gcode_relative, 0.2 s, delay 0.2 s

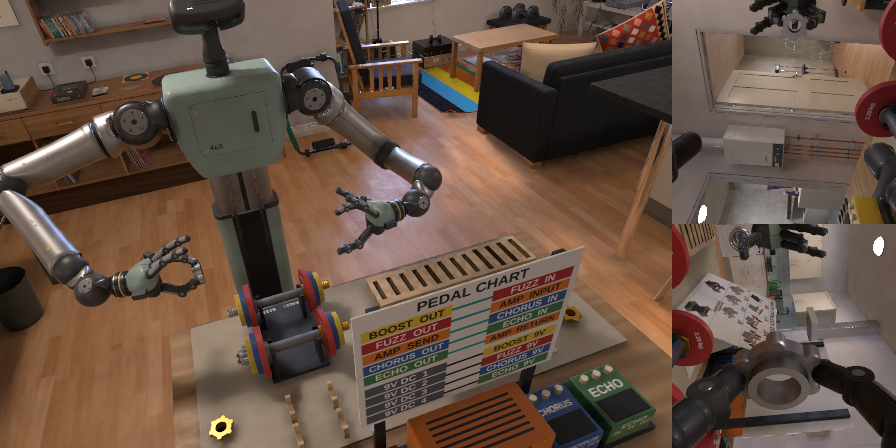R 434 -183 292, 18 98 4, -1 -4 100, 39, tips 0 -33 145, 23 77 145, 0 24 146, -23 79 145. L 437 186 291, 19 -98 4, 2 -4 -100, 100, tips 0 60 145, 23 -102 129, 0 -58 146, -23 -102 129. Base. Camera 1318 -81 980, -78 22 -59, 33 94 -8

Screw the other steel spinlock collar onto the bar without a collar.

T1 G91 G1 X-14.3 Y-8.1 Z-29.5 A-0.6 B-7.2 C-0.3 S24.6
T2 G91 G1 X-0.2 Y-0.5 Z0.2 A0.0 B0.0 C0.0 S100.2
